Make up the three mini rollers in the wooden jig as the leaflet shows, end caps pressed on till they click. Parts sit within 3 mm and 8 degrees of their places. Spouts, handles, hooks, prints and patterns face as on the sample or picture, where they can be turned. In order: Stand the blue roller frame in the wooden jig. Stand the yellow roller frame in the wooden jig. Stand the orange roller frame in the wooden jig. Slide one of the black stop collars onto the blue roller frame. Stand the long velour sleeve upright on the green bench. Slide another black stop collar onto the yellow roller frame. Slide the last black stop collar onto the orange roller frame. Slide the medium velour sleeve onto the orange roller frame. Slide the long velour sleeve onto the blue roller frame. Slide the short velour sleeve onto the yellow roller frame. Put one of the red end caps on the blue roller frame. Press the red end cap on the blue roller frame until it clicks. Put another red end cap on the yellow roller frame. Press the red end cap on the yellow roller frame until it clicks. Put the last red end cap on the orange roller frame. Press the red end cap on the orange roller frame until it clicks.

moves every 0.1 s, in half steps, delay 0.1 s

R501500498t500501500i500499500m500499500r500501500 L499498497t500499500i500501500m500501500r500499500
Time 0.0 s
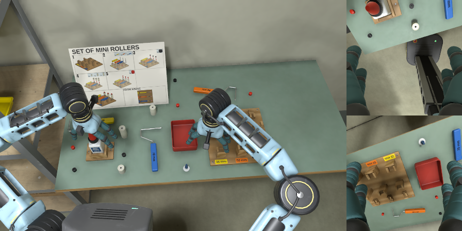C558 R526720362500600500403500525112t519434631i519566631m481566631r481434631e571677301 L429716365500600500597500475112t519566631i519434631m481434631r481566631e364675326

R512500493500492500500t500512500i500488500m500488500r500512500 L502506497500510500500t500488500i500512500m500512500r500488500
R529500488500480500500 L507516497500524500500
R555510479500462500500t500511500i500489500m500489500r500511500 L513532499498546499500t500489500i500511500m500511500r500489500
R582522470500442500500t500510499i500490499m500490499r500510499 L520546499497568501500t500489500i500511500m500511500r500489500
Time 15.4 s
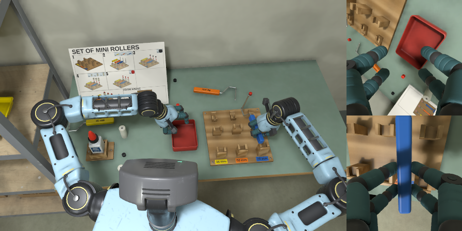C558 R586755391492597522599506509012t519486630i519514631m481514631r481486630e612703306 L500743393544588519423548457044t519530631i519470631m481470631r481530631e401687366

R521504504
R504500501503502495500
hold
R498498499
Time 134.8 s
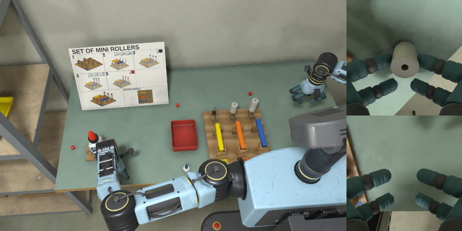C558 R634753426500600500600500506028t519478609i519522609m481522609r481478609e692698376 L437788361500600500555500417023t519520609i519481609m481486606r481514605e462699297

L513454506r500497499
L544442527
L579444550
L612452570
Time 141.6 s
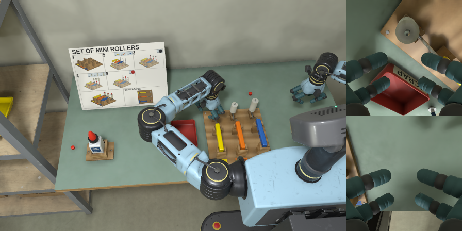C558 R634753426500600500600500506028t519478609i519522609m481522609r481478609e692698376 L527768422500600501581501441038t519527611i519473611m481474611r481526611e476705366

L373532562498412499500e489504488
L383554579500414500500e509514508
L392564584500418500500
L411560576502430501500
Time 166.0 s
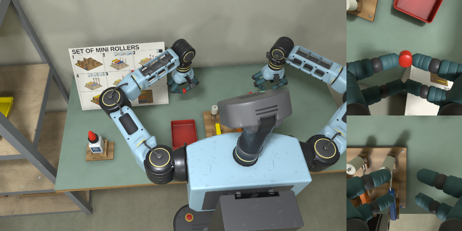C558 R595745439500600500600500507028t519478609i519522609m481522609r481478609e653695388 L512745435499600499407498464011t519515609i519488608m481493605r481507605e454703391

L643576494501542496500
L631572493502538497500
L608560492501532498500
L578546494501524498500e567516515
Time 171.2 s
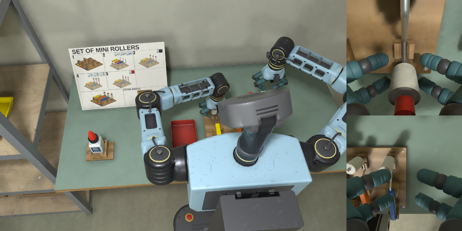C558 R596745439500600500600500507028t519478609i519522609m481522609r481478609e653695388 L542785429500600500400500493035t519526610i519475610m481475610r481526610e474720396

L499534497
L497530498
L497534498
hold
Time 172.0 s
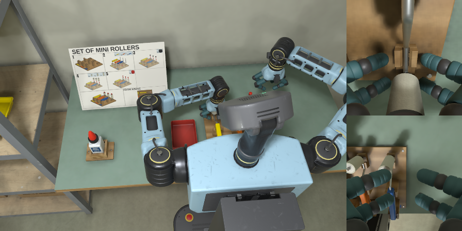C558 R596746438500600500600500507028t519478609i519522609m481522609r481478609e652696388 L542787429500600500400500493035t519526610i519475610m481475610r481526610e474721396

R489566538 L497444498e488466507
R485588548 L494404494e484452509
R482606553 L486380474
R481616554 L475378447
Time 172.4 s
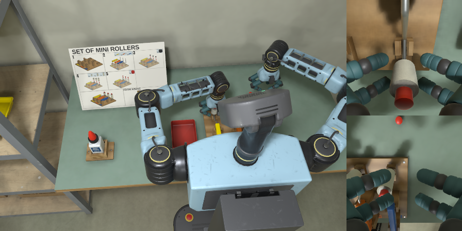C558 R593761447500600499600500506028t519478609i519522609m481522609r481478609e648700392 L541773428500600500400500493035t519526610i519475610m481475610r481526610e472715397

R482618556 L457396416
R484612554 L444414393
R487592542 L436430379
R490568529 L436440379
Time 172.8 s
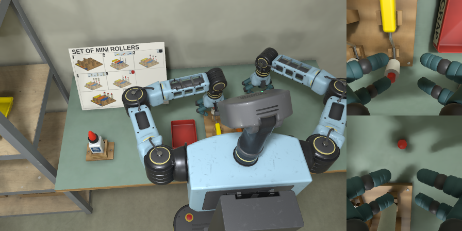C558 R591778456500600499600500506028t519478609i519522609m481522609r481478609e640707398 L533759412501600501400501493035t519526610i519475610m481475610r481526610e460710394

R495540516 L446454397
L460466423
L476480453
hold
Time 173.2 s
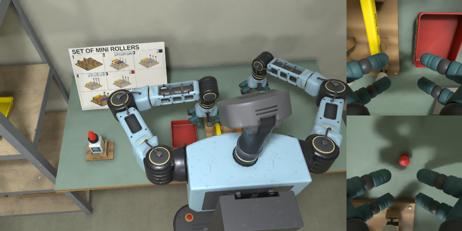C558 R591782457500600500600500507028t519478609i519522609m481522609r481478609e637710399 L527754400501600501400501493035t519526610i519475610m481475610r481526610e452708390

L495496489
hold
hold
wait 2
R501514498
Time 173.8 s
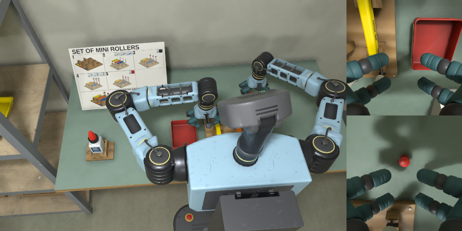C558 R591782457500600500600500507028t519478609i519522609m481522609r481478609e637710399 L526753399500600500400500493035t519526610i519475610m481475610r481526610e451708389

R501530498
R501544498
R501548498
R501542498
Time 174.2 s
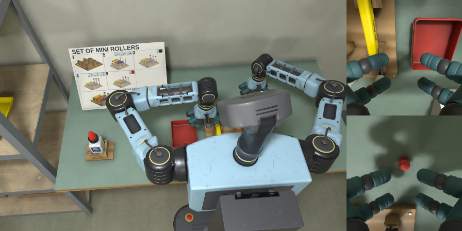C558 R591787458500600500600500507028t519478609i519522609m481522609r481478609e636712399 L526753399500600500400500493035t519526610i519475610m481475610r481526610e451708389

R501530498
R501518498
hold
hold
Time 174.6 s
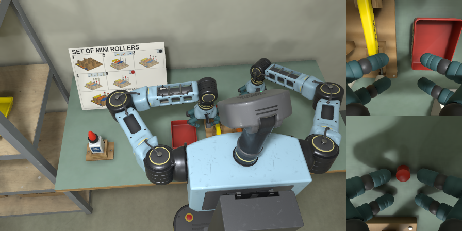C558 R591792458500600500600500507028t519478609i519522609m481522609r481478609e635714399 L526753399500600500400500493035t519526610i519475610m481475610r481526610e451708389

hold
hold
Rt500511501i500489501m500489501r500510501
Rt500501499i500498499m500498499r500502499
Rt500503499i500495498m500495498r500505498
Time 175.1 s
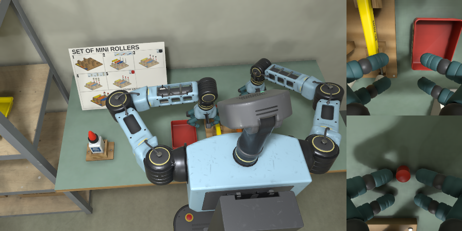C558 R591791458500600500600500507017t519484609i519517609m481517609r481483609e635714399 L526753399500600500400500493035t519526610i519475610m481475610r481526610e451708389

Rt500504497i500493496m500493496r500508496
R499488497
R499464497r500506498
R496432492r500503499
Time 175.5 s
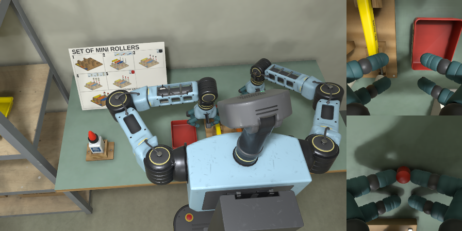C558 R591789458500600500600500507012t519485607i519513607m481511605r481490605e636713399 L526753399500600500400500493035t519526610i519475610m481475610r481526610e451708389

R489398483t500503499i500495498m500498500
R481374475
R473358468t500504499r500501500
R464356457m500499500
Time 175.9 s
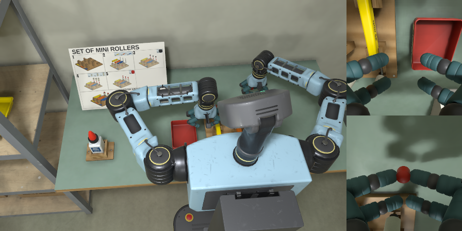C558 R589772455500600501600500507011t519486608i519513607m481509605r481491605e640706398 L526753399500600500400500493035t519526610i519475610m481475610r481526610e451708389

R454360443e506440499 Le500502500
R440386424 Le502490501
R423424406
R414468395
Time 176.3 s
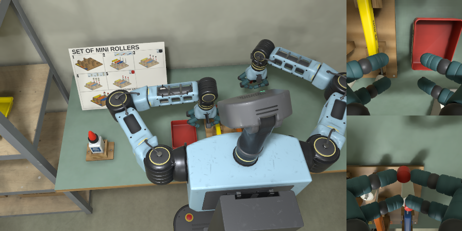C558 R580753444500600501600500507011t519486608i519513608m481509605r481491605e641698397 L526753399500600500400500493035t519526610i519475610m481475610r481526610e451707390

R411506391
R424528404
R442534425
R461528450
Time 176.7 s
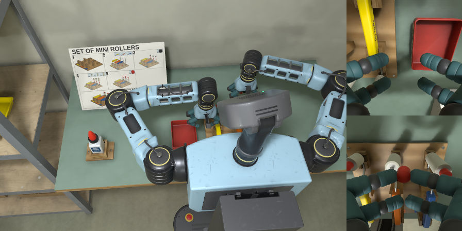C558 R567755429500600501600500507011t519486608i519513608m481509605r481491605e637699399 L526753399500600500400500493035t519526610i519475610m481475610r481526610e451707390

hold
R492508487
hold
hold
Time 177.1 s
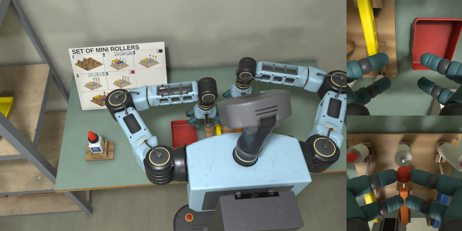C558 R564758426500600500600500507011t519486608i519513608m481509605r481491605e636700400 L526753399500600500400500493035t519526610i519475610m481475610r481526610e451707390

hold
R498514499501500503500
R498530499
R498536499501500503500
R500534500
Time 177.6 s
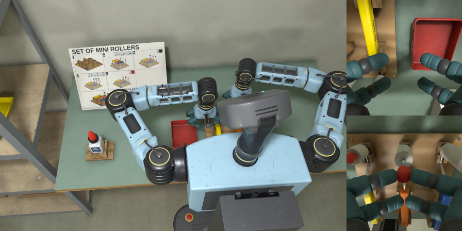C558 R564760426499600500600501507011t519486608i519513608m481509605r481491605e636701400 L526753399500600500400500493035t519526610i519475610m481475610r481526610e451707390

R501528498
R499524497
R499520497
R499516497
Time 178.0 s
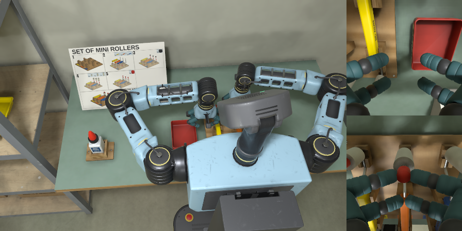C558 R564765426498600500600502507011t519486608i519513608m481509605r481491605e636703400 L526753399500600500400500493035t519526610i519475610m481475610r481526610e451707390

hold
R501506498
hold
hold
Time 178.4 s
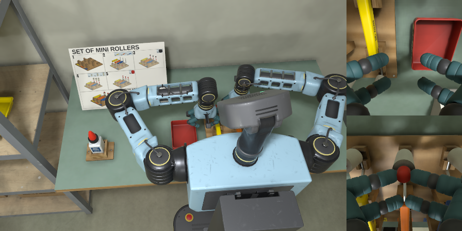C558 R564767426498600500600502507011t519486608i519513608m481509605r481491605e636704400 L526753399500600500400500493035t519526610i519475610m481475610r481526610e451707390

hold
R499498497i500496498
Rt500501499i500499499
Rt500499500i500501500m500501500r500499500
Rt500496500i500503500m500503500r500497500
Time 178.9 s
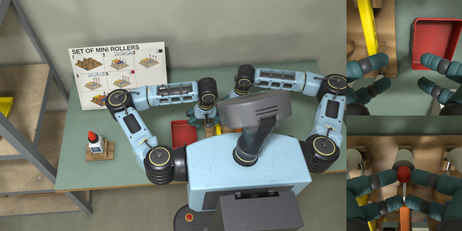C558 R564767426498600500600502507013t519485608i519514608m481509605r481491605e636704400 L526753399500600500400500493035t519526610i519475610m481475610r481526610e451707390

Rt500495500i500505500m500506500r500494500
Rt500488502i500512502m500514503r500486503
Rt500491502i500510502m500514504r500486504
Rr500489504
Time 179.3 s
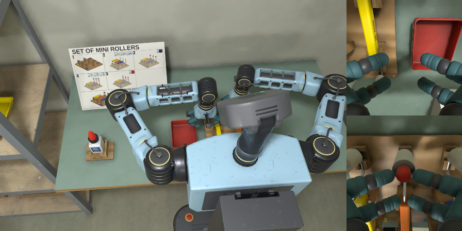C558 R564767426498600500600502507031t519476610i519523609m481519607r481481607e636704400 L526753399500600500400500493035t519526610i519475610m481475610r481526610e451707390

Rm500507503
Rr500497501
Rr500498501
hold
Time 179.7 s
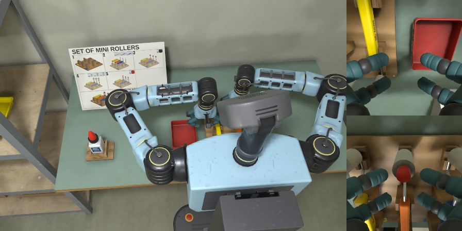C558 R564767426498600500600502507035t519474610i519526610m481526610r481475610e636704400 L526753399500600500400500493035t519526610i519475610m481475610r481526610e451707390

R500502500
R499516512
R500536522501500498500
R498556525499502497500
R498568521
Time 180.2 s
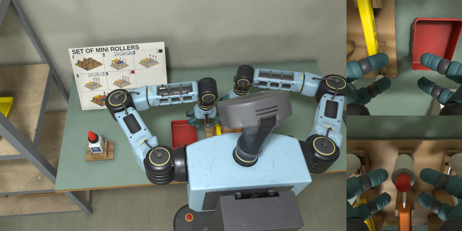C558 R564772429499600500600501506035t519474610i519526610m481526610r481474610e635706401 L526753399500600500400500493035t519526610i519475610m481475610r481526610e451707390

R498566513
R499556504
R500544500
R501534498
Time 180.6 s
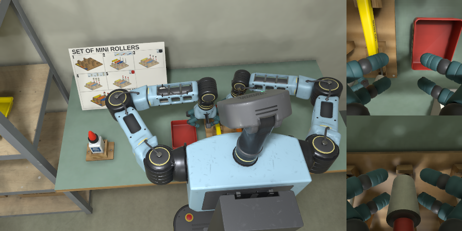C558 R564782431500600499600500506035t519474610i519526610m481526610r481474610e632710401 L526753399500600500400500493035t519526610i519475610m481475610r481526610e451707390

R501530498
R502532497
R502532497
hold
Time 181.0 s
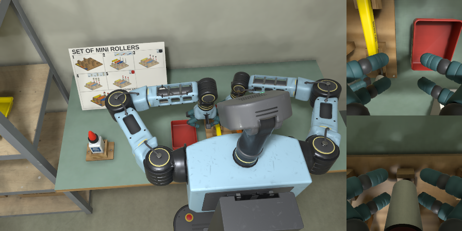C558 R563783431499600500600501506035t519474610i519526610m481526610r481474610e632711401 L526753399500600500400500493035t519526610i519475610m481475610r481526610e451707390

hold
R505508496t500496504i500504504m500504504r500496504e499494502
R505482496t500491507i500509507m500509507r500491507
R504444498
